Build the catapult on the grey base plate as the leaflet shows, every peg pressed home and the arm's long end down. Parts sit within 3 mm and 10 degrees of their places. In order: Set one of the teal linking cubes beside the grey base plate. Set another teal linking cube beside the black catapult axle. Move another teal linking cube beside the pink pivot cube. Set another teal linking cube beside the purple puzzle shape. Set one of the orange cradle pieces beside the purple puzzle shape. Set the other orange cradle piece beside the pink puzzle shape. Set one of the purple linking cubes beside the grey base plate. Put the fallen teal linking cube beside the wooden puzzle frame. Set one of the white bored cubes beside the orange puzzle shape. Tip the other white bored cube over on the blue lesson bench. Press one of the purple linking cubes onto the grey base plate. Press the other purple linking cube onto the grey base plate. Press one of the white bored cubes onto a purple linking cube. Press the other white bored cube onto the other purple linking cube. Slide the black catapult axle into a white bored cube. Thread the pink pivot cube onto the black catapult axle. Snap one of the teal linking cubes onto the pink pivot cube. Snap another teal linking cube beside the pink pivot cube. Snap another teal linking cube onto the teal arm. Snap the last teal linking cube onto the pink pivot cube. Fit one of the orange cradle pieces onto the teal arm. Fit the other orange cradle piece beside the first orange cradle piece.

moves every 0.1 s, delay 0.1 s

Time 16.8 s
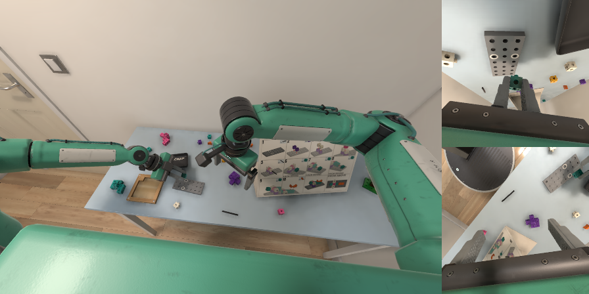C550 R507610313500600500428500569110e598573320 L457661338567574500521480596019e354568297 E506550

L498514494485492497500
L499515496491495499500e505509505
L500510497496497500500e504503505
L501502498499499500500
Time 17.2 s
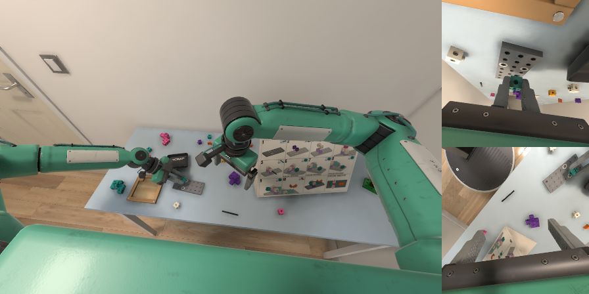C550 R507610313500600500428500569110e598573320 L456668336570571494510499600019e355573296 E506550

L501499499
hold
hold
L501502496499500500500
L502504494499499500500
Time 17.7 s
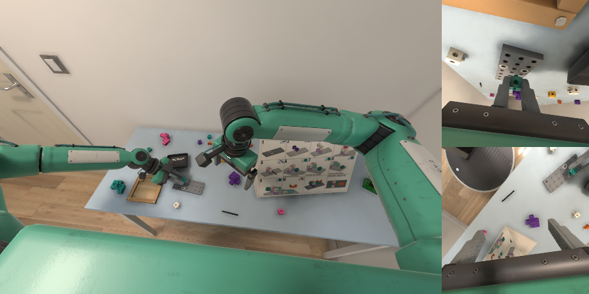C550 R507610313500600500428500569110e598573320 L456668336570571494510500600019e355574297 E506550

L502505496
L501505498
hold
L501500499
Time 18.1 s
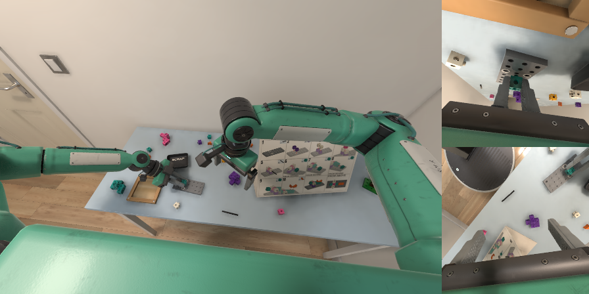C550 R507610313500600500428500569110e598573320 L456671335571571493509501600019e356575297 E506550

hold
hold
L500500499
L500500499499501500500
L501500499
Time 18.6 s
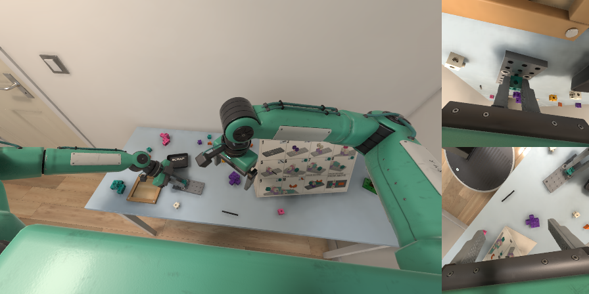C550 R507610313500600500428500569110e598573320 L456671335571571493509501600019e356575297 E506550

L501500499
L500500499
L499500500
L500500499
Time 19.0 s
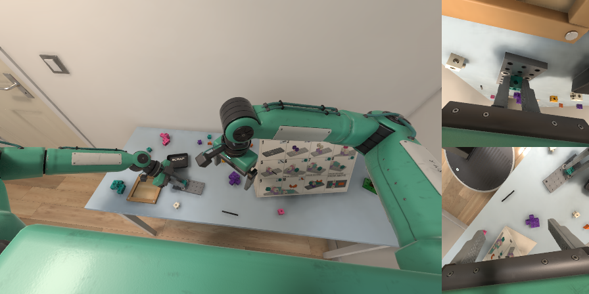C550 R507610312500600500428500569110e598573320 L456672335571570492510501600019e356576297 E506550

L501500499
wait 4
L501501499
hold
hold
L502502498500498502500
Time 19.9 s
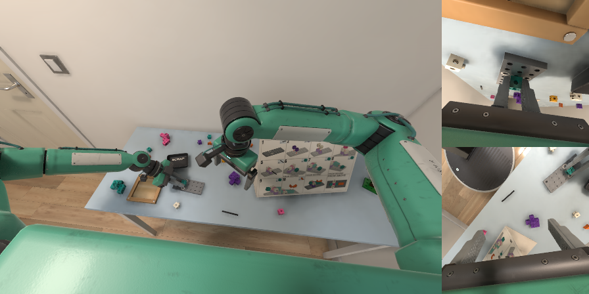C550 R507610313500600500428500569110e598573320 L456672335571570492510501600019e356576297 E506550

L502502499500497503500
L501503499499497502500
L501505499
L500506498
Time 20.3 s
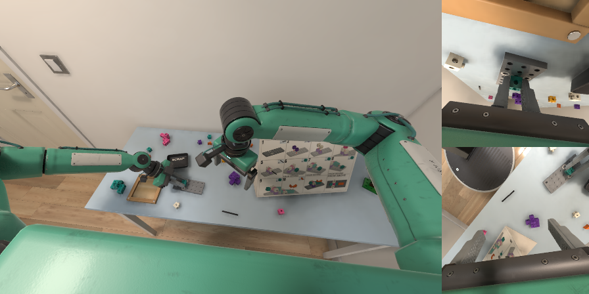C550 R507610313500600500428500569110e598573320 L456672335570571494507501600019e356575298 E506550

L500507498
hold
hold
L501504499
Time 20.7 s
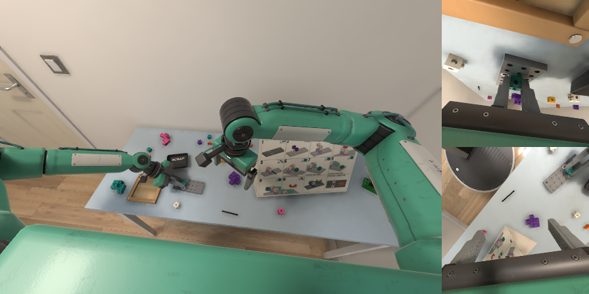C550 R507610313500600500428500569110e597574320 L456672335570571495506501600019e356576298 E506550

L501502499
hold
L501503498
L501504498
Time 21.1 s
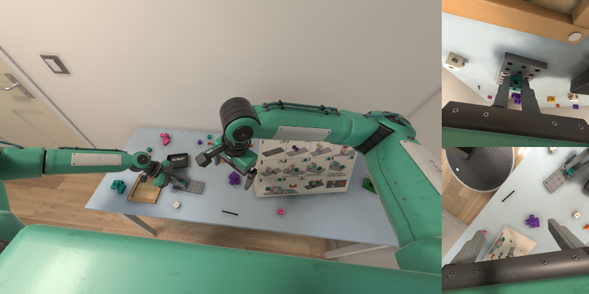C550 R507610313500600500428500569110e598574320 L456672336570571495506501600019e356575298 E506550

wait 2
L501503498
hold
L501504498
L501506498
L501508498
L501509498
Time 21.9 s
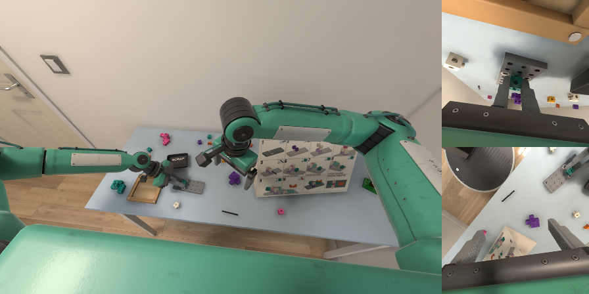C550 R507610313500600500428500569110e598573320 L456672336570571495506501600019e356575298 E506550

L501508498
L501506498
L501503498
L501500498
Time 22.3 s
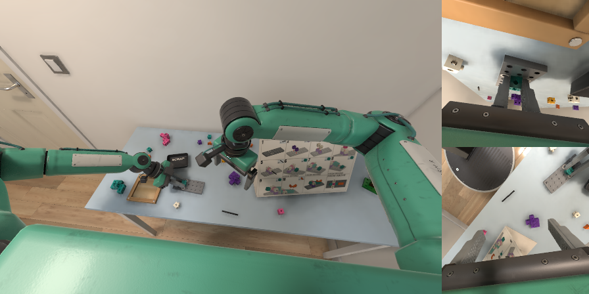C550 R507610313500600500428500569110e597574320 L456673336570571495506501600019e356576298 E506550

hold
hold
hold
hold
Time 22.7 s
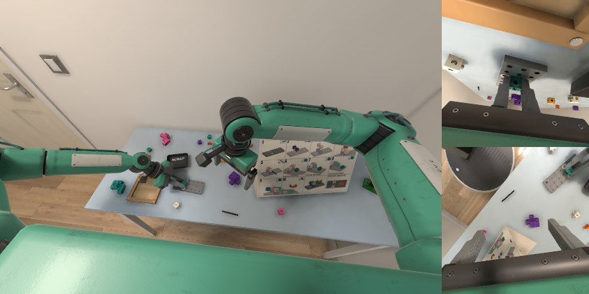C550 R507610313500600500428500569110e598573320 L456673335570571495506502600019e356576297 E506550

L501501499494500501500
L501501499488500501500e509501512
L501505499485499501500
L501505499485499501500
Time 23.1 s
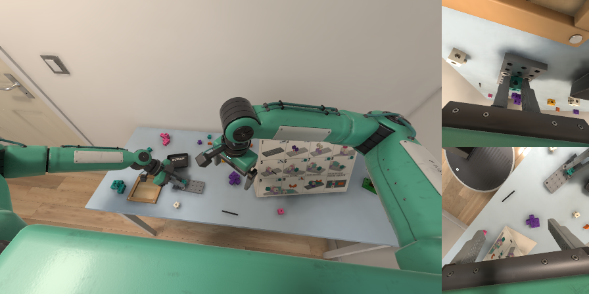C550 R507610313500600500428500569110e597574320 L456672336570570488506511599019e357576299 E506550

L501506498490500501500
L501506497
L501504496498500501500
L501501496500500501500
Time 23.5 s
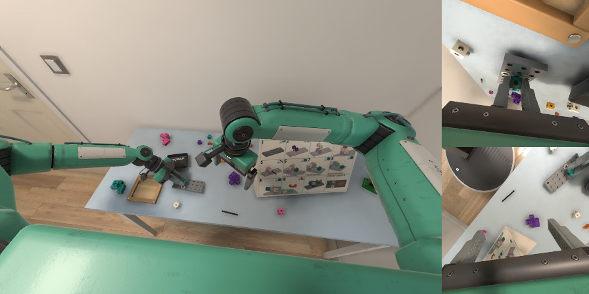C550 R507610313500600500428500569110e597574320 L456671336570569482506520598019e358576301 E506550

L501498496505500501500
L502493498512500500500
L501494498513500499500
L500497498511500499500
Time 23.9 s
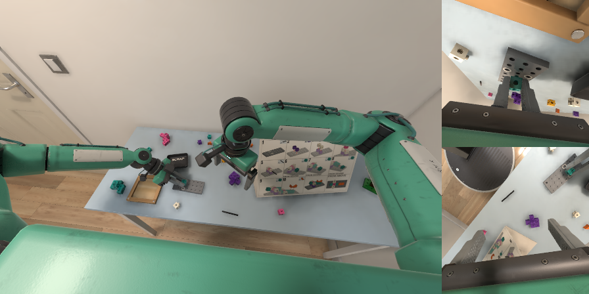C550 R507610312500600500428500569110e598573320 L457670335570571489506510599019e357575299 E506550

L500499499507500500500
L501499499
hold
hold
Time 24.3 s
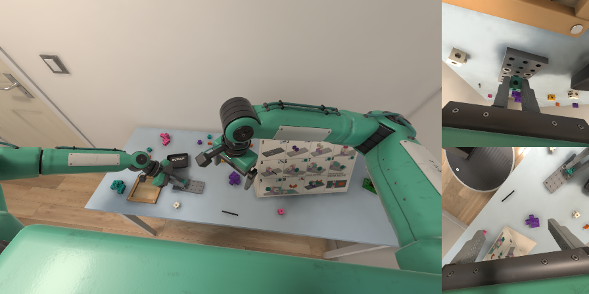C550 R507610313500600500428500569110e598573320 L457670335570571495506502600019e355574296 E506550

L501489498504503500500e500494501
L502480496509507500500e496489497
L504478493516514500500e495490495
L505481490522520500500e495494493
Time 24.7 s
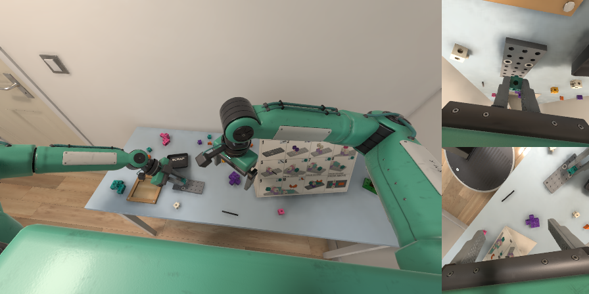C550 R507610312500600500428500569110e598573320 L457664334570572496513492599019e354571296 E506550

L506485490526522500500e495495493
L506490490527522500500
L506493490527523501500
L506495489527523502500
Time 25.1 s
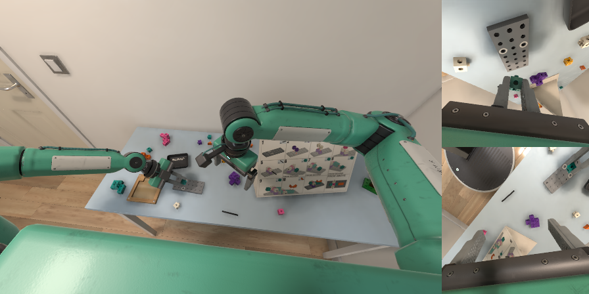C550 R507610313500600500428500569110e598574320 L459659330569572501544456579019e352569292 E506550

L506496489527523502500
L506497489527523503500e500497501
L506499490527522503500e501498502
L506500490526523504500
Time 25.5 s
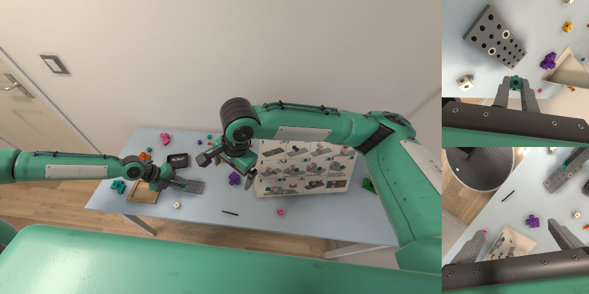C550 R507610313500600500428500569110e598573320 L461658326568573507567434535019e351568291 E506550

L506501489526523505500
L506502489526523505500
L506503490526522505500
L506504490526523505500
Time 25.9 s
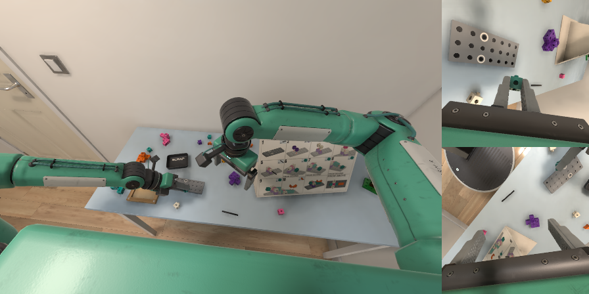C550 R507610313500600500428500569110e598573320 L464659322567573513574435483019e351570290 E506550

L506505490526523506500
L506506490526523507500
L505507490526522507500
L505509491525521507500
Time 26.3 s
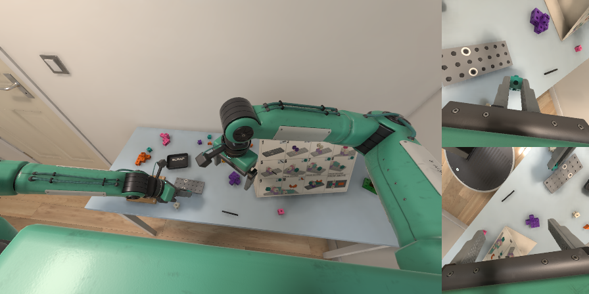C550 R507610313500600500428500569110e598574320 L466661318566573519564458436019e351574289 E506550

L505510491522520507500
L505511492520518507500
L505512493517515506500
L504513494515513505500
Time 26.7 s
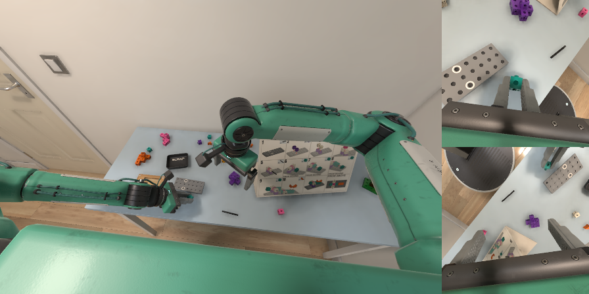C550 R507610313500600500428500569110e598574320 L468666314565572524545489411019e352579289 E506550

L502516496510508503500
L501517497504504501500
L500511498
L500503499500500501500
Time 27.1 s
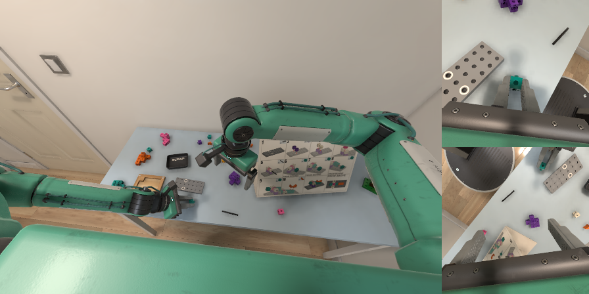C550 R507610313500600500428500569110e598574320 L468673313565571525535501406019e354585290 E506550

hold
L501499499
hold
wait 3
L501501499
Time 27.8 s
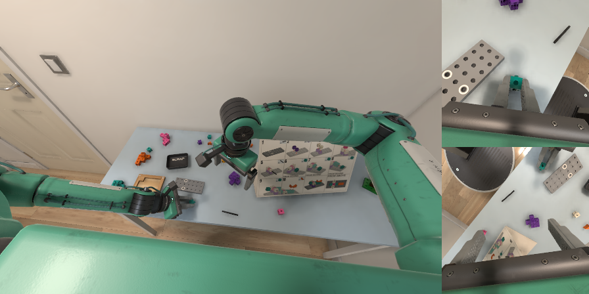C550 R507610313500600500428500569110e598574320 L468673313565572525535501406019e354585290 E506550

L501503499
L500503499
L500503499
L501499499
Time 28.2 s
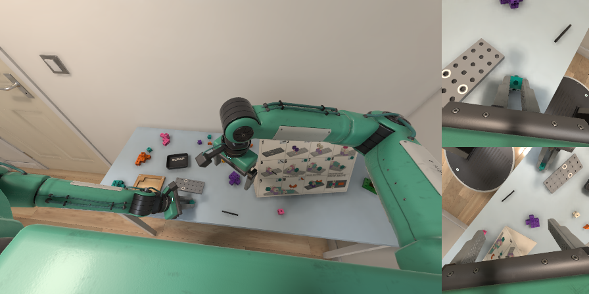C550 R507610313500600500428500569110e598574320 L468674313565572525535501406019e354586290 E506550

hold
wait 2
L500499499
hold
R501499499500500500460 L501499499500500500513
